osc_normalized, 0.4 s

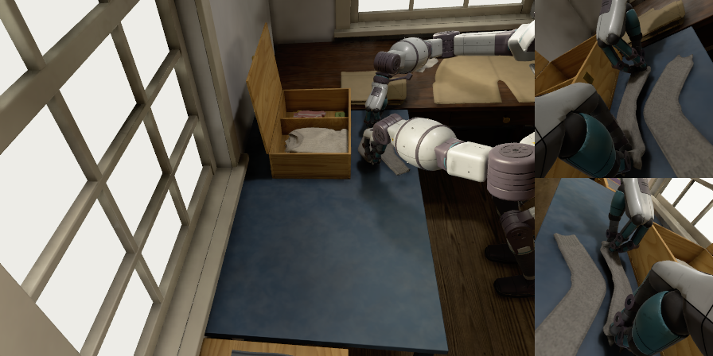R 712 -113 52, 1 4 -100, 49 87 4, 0, tips 20 50 153, 34 55 153, 5 61 155. L 725 96 52, 2 -3 -100, -43 90 -3, 0, tips 19 -46 154, 25 -64 155, 6 -61 154. Base. Camera 830 1407 1156, 18 -72 -67, -98 -14 -11

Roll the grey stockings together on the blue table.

[-0.139, -0.001, 0.160, 0.000, 0.000, 0.000, 1.00, 0.000, 0.000, 0.000, 0.000, 0.000, 0.000, 0.000, 0.000, 0.000, -0.142, 0.000, 0.156, 0.000, 0.000, 0.000, 1.00, 0.000, 0.000, 0.000, 0.000, 0.000, 0.000, 0.000, 0.000, 0.000, 0.000, 0.000, 0.000]
